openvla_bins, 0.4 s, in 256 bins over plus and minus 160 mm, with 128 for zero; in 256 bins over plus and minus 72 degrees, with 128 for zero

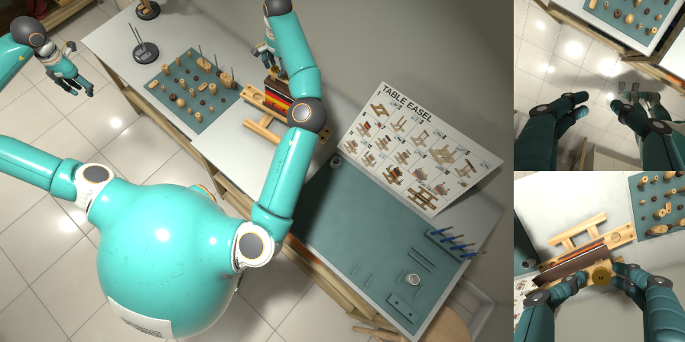R 59 -333 1000, 3 35 94, -56 -77 31, 36, tips 0 -27 145, 12 26 147, -12 26 147. L -546 -251 965, 2 36 93, 95 30 -13, 30, tips 0 25 146, 12 -23 147, -12 -23 147. Base. Camera 1102, -2 -36 -93

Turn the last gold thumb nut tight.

128 125 121 128 124 117 74 128 128 128 128 128 128 128 128 128 128 128 128 128 128 128 61 128 128 128 128 128 128 128 128 128 128 128 128
